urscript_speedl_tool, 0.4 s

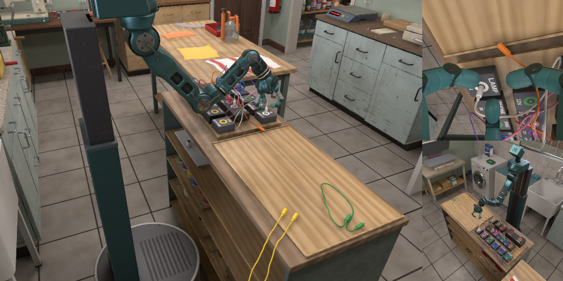R 251 691 1344, 10 98 16, -94 3 35, 34, tips 0 -25 137, 22 13 136, -22 13 137. Base. Camera 1717, 1 54 84, 100 -1 0

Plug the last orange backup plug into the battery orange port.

speedl(in_tool([-0.008, 0.032, 0.170, -0.14, 0.39, -0.62]), a=5)
rq_move(196)
set_thumb([0.000, 0.000, 0.000])
set_index([0.000, 0.000, 0.000])
set_middle([0.000, 0.000, 0.000])
set_base([0.000, 0.000, 0.000])
